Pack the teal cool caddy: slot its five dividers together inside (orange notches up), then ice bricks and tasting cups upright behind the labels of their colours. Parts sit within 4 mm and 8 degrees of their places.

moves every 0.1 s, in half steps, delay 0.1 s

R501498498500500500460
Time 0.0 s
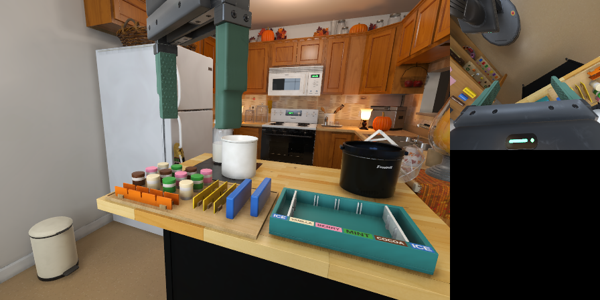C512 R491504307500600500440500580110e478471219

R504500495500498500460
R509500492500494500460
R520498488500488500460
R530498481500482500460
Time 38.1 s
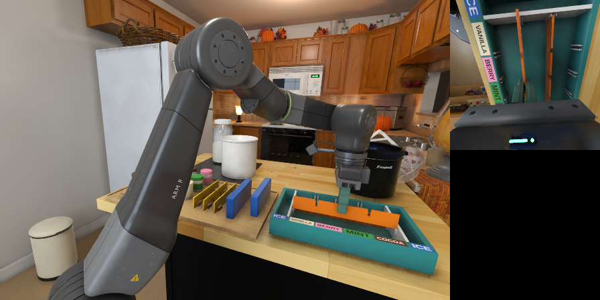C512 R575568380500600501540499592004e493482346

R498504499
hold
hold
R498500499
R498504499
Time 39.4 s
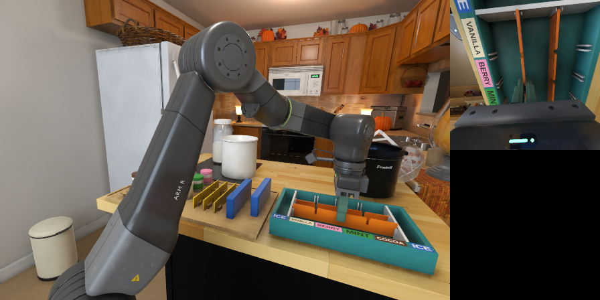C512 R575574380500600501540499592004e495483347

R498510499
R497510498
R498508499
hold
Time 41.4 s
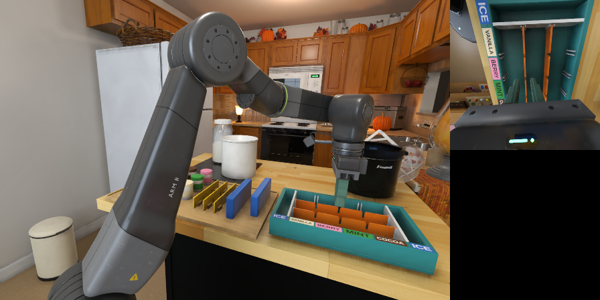C512 R572560382500600500533499594023e491481345

R430480524500464500500
R429490526500464500500
R430494524500462500500
R433496524500462500500
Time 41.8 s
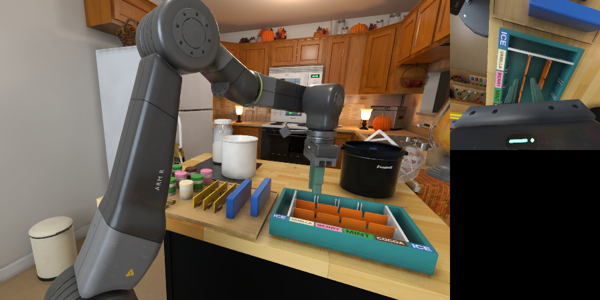C512 R557556387501600500506500600023e480476342

R434496522500464500500
R434498522500464500500
R434498522502462501500
R436496521502462501500
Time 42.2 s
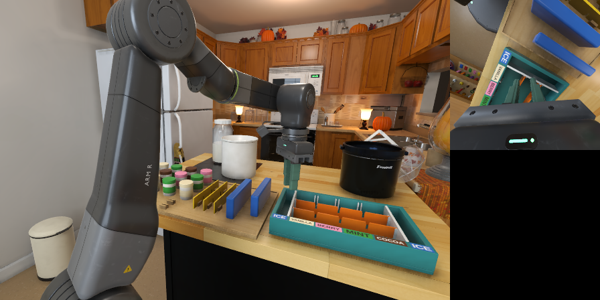C512 R541556393501600501474500596023e469473339

R437496522499462502500
R437498522499464502500
R436498523500464500500
R434498522500462500500
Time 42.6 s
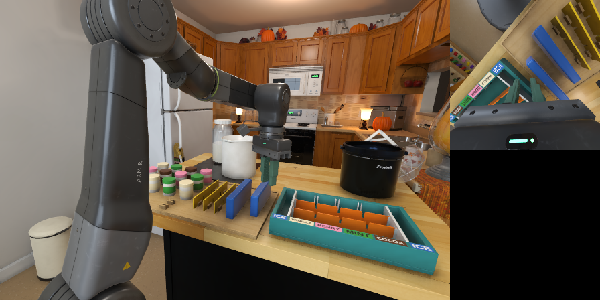C512 R527555399501600500447500585023e463471336

R434498522500462500500
R436498523502464501500
R433500524502464501500
R430502524500464500500
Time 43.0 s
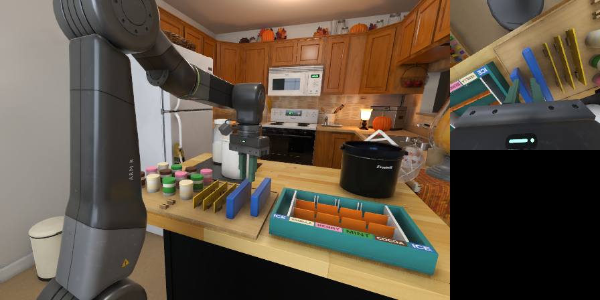C512 R512555404500600500425500566023e458471333

R430506524500464500500
R437514522502466501500
R448520518502472501500
R466522511500480500500
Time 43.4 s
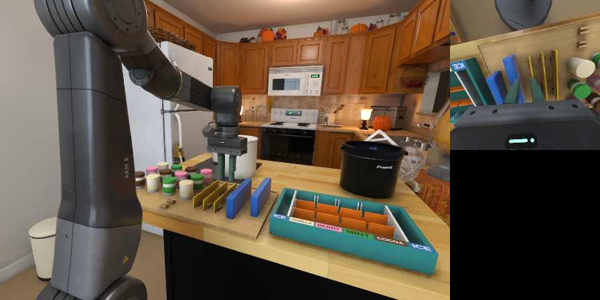C512 R498558409501600501411500545023e455470332

R483518505499488502500
R497510500
hold
hold
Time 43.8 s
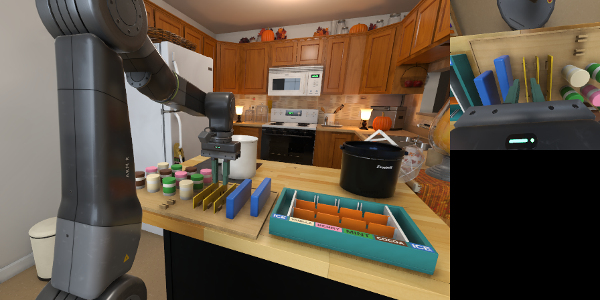C512 R496561410500600500408500540023e455470333

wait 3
R501500498
hold
hold
R498514499
R498532499
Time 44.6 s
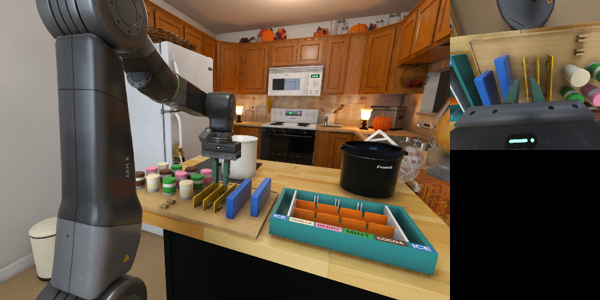C512 R497562410500600500409500540023e455470334

R500554500
R500568500
R500558500
R500536497
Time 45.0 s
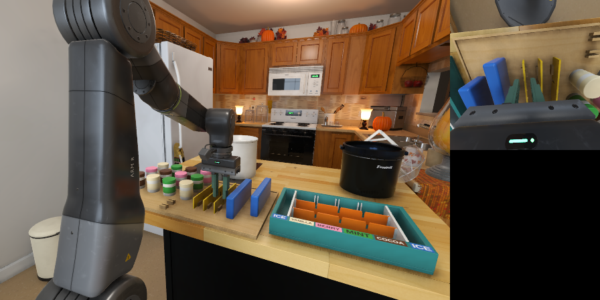C512 R496574410500600500409500540023e457471338

R500516497
hold
hold
R500500497501500498478
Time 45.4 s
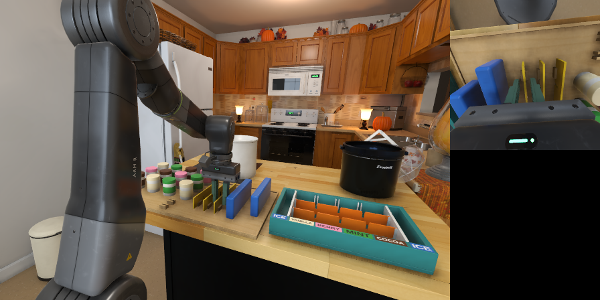C512 R496577410500600500409500540023e457472341

hold
hold
R500498500
hold
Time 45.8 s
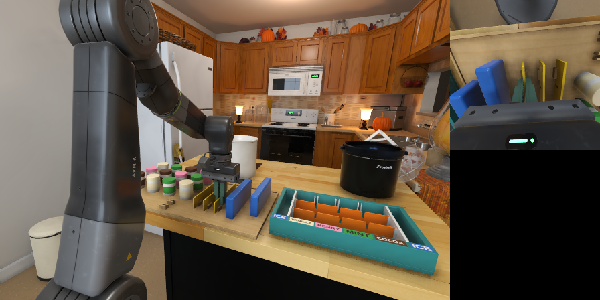C512 R496577410501600500409500540004e457472340

hold
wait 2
R500488497
R500474497
R501456498
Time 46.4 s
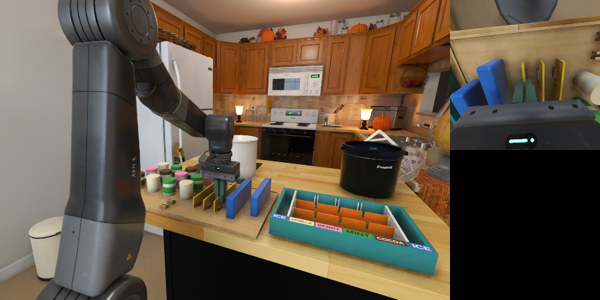C512 R496576410501600500409500540003e457472340

R501440498
R504420495
R515408491
R547428479
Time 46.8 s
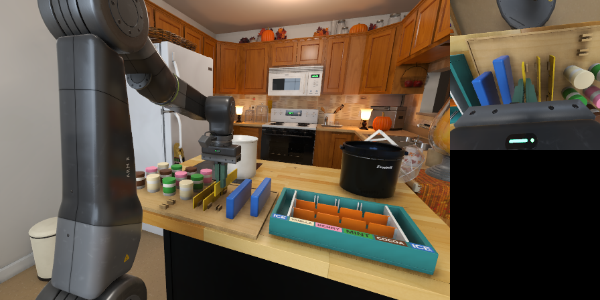C512 R497561410501600501409500540003e455470334

R581460465
R597482457
R599494455
R600498454
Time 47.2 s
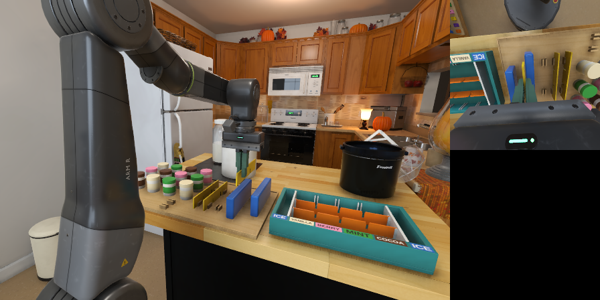C512 R517552401500600501409500540003e459470333

R601500455
R600500457
R600502457
R600500454
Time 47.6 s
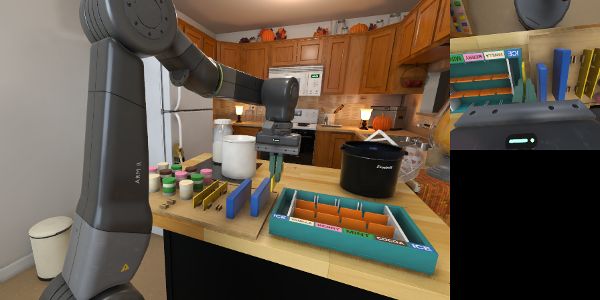C512 R537552392500600501409500540003e465472336

R600500454
R599500455
R597500457
R597500457
